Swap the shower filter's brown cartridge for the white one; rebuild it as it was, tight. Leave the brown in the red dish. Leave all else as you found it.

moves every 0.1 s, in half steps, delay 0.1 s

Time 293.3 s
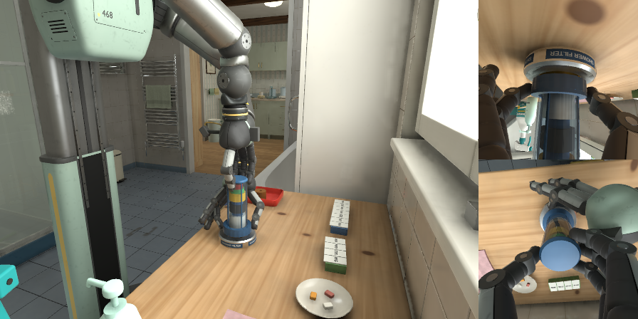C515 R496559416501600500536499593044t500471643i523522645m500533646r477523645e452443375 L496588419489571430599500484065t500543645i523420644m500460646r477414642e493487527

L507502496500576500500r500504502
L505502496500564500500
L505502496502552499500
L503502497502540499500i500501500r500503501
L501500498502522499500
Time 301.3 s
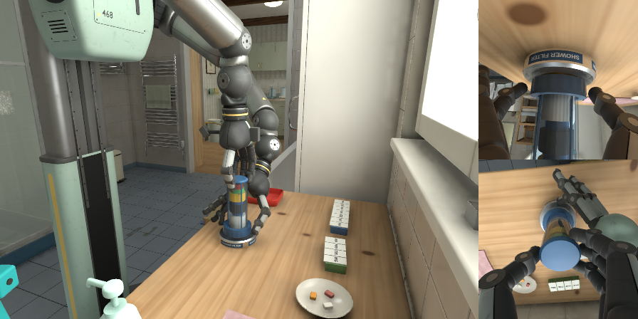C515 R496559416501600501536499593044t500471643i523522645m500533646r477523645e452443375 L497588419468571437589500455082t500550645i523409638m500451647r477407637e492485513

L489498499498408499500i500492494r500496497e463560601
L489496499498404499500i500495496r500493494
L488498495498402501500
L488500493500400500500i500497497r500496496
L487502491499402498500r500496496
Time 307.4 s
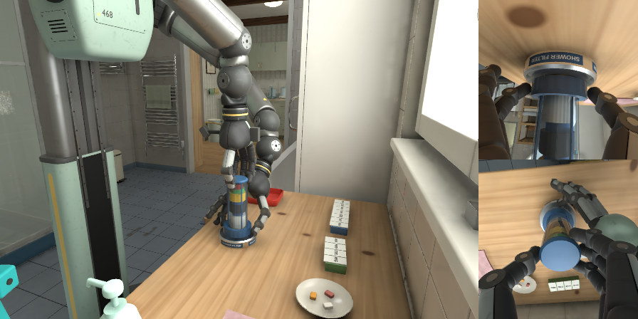C515 R496559416501600501536499593044t500471643i523522645m500533646r477523645e452443375 L497589419466571438588500453073t500548645i523422645m500457647r477422645e491487515

L489498497499408498500t500503500i500486492m500494500r500486492
L487496498498404501500i500487491r500489493
L488498495498408501500i500490492r500491494
L488502495498412501500i500492494r500491493
L489502493499430498500
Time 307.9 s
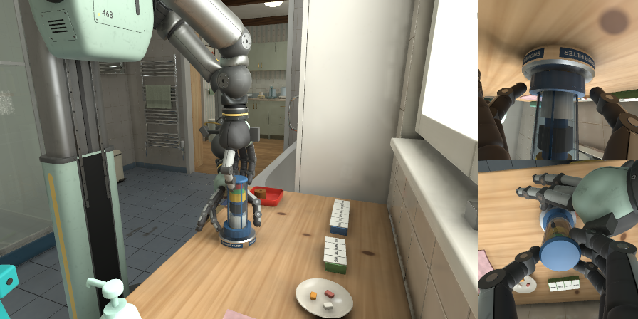C515 R496559416501600501536499593044t500471643i523522645m500533646r477523645e452443375 L496588418523571433594500533083t500552645i523403634m500451647r477404635e479503536

L488502495500448500500
L493502496500468500500i500499499
hold
hold
hold
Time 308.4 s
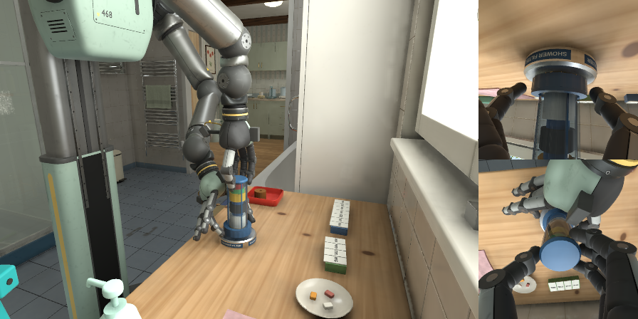C515 R496559416501600501536499593044t500471643i523522645m500533646r477523645e452443375 L495588418548571448573500568083t500551645i523398629m500450647r477398630e469510530

hold
hold
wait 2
L496500501500490500500t500498500m500502500
L494500502500482500500t500494500m500506500
L496500501500488500500t500491500m500509500
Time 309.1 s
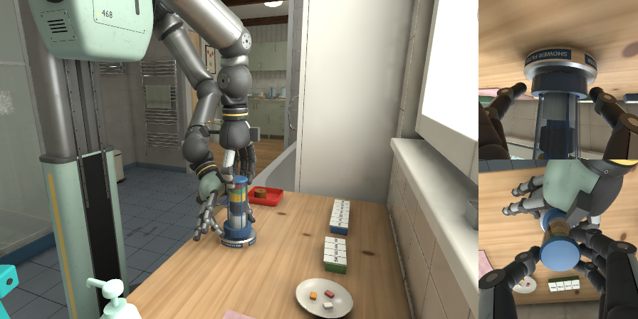C515 R496559416501600501536499593044t500471643i523522645m500533646r477523645e452443375 L495588418549571450571500570083t500551645i523397629m500451647r477398630e468511529

Lt500489500m500511500
L500500500499498498500m500505500
L498498501499502498500t500505500m500505500
L500498500500518500500t500491499i500503502m500522496r500502502e519490515
L502500501500536500500t500474495i500506505m500543486r500506505
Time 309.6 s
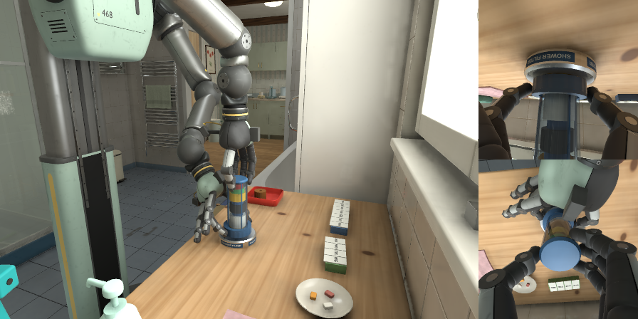C515 R496559416501600501536499593044t500471643i523522645m500533646r477523645e452443375 L494588418552570452568500574069t500545645i523397629m500459647r477398630e467511528

L509500503500560500500t500458489i500506505m500554475
L512498505500580500500t500459489i500506505m500552476r500506505
L514498504500588500500t500458488i500506505m500552476r500506505
L515498500501586502500t500462490i500507505m500549479r500507505
L513498500501570502500t500465492i500507504m500547482
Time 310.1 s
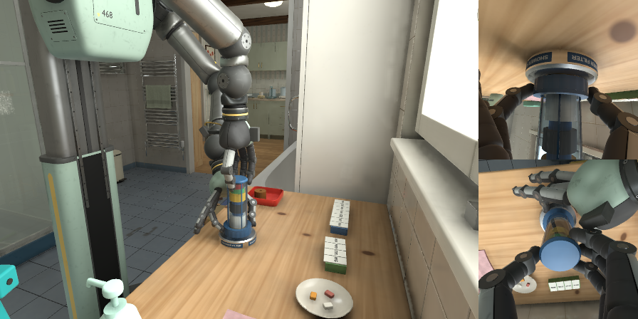C515 R496559416501600500536499593044t500471643i523522645m500533646r477523645e452444375 L495588419518570431597499524064t500545645i523405635m500463646r477404635e480502536

L508498498500550500500t500468493i500507504m500545484r500505503
L505498496500526500500t500470494i500507504m500543485r500505503
Lt500471495i500507504m500542486r500506504
L501498498t500472495i500507504m500542486r500506503
Lt500473495i500507504m500541486
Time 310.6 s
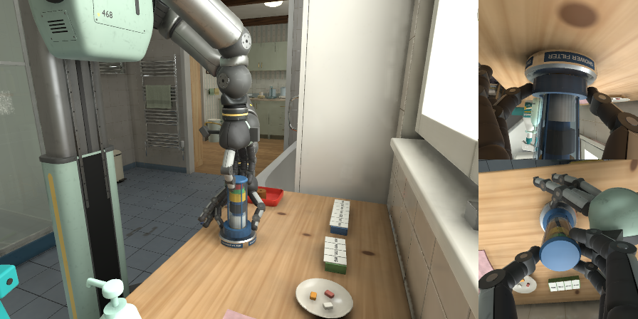C515 R496559416501600501536499593044t500471643i523522645m500533646r477523645e452443375 L496588419490571430599500487064t500544644i523415642m500462646r477413641e488494531

L501498498499506498500m500541487r500502501
L501498498499518498500r500503501
L503500497500534500500m500540487r500504502
L505500496500556500500
L505502494499572498500e510450367
